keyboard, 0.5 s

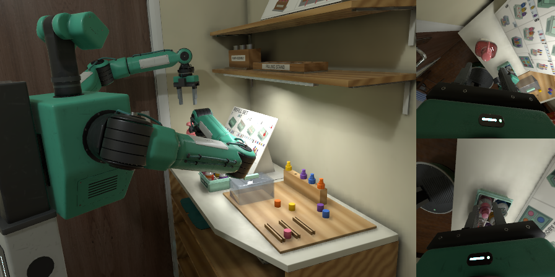R -40 467 1365, 0 100 -1, 70 0 71, 32. L -108 220 1560, 1 100 0, 90 -1 -44, 64. Base. Camera 1347, -2 25 97, 100 6 0

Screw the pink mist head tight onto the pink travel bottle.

R> a1 r14 q54
